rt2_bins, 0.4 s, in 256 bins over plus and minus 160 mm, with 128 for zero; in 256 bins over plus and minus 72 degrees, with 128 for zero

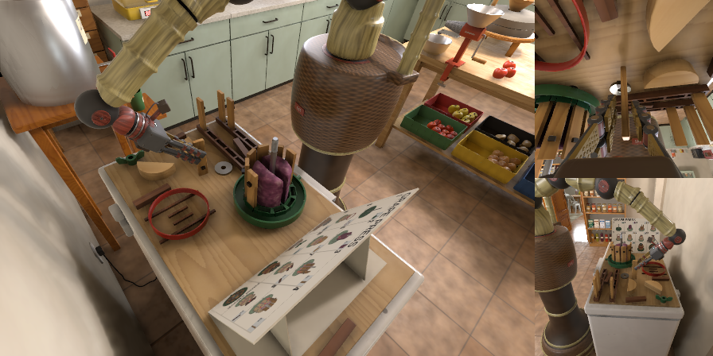R 625 84 114, -68 -4 -73, 6 -100 0, 25. Base. Camera 746 709 674, -35 -58 -73, -89 46 6

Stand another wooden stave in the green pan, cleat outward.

0 128 128 128 128 128 128 255 128 128 128
